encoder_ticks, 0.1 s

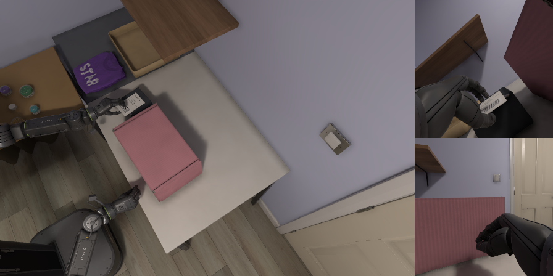R joints 12 24 -43 107 -37 -47 112, 550 -70 71, 64 49 -59, 76 -53 38, 0, tips 13 35 104, 20 42 105, 5 40 104, -8 34 51, -18 34 46. L joints 24 39 -32 82 -33 -19 86, 669 300 86, 71 -8 -69, -70 -9 -71, 32, tips 12 -17 105, 20 -61 105, 5 -61 105, -8 -34 55, -18 -33 50. Torso joints 715. Base. Camera 655 -450 1169, 22 34 -91, 84 -55 0
2184,2323,1554,3260,1628,1514,3328,0,13,35,104,20,42,105,5,40,104,-8,34,51,-18,34,46,2318,2491,1686,2983,1676,1836,3025,32,12,-17,105,20,-61,105,5,-61,105,-8,-34,55,-18,-33,50,715,0,0,2048

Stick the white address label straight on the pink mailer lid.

2184,2323,1554,3260,1628,1514,3328,0,13,40,102,19,41,105,5,40,104,-8,34,51,-18,34,46,2317,2490,1690,2979,1674,1843,3027,24,12,-22,105,20,-57,105,5,-56,105,-8,-34,55,-17,-33,50,715,0,0,2048
